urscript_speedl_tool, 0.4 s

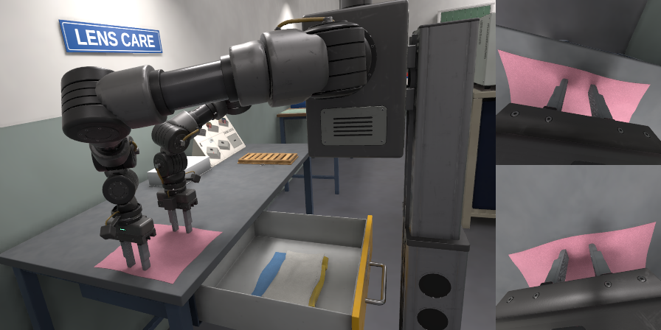R -245 435 895, 0 100 0, 92 0 -40, 39. L -322 435 718, 0 100 0, -92 0 40, 39. Base. Camera 1288, -3 28 96, 99 10 0

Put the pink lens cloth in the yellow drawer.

speedl(in_tool([0.001, 0.001, -0.001, 0.02, 0.01, 0.00]), a=5) # right
rq_move(207) # right
speedl(in_tool([-0.002, 0.000, 0.000, 0.01, 0.00, 0.00]), a=5) # left
rq_move(203) # left
set_base([0.000, 0.000, 0.000])
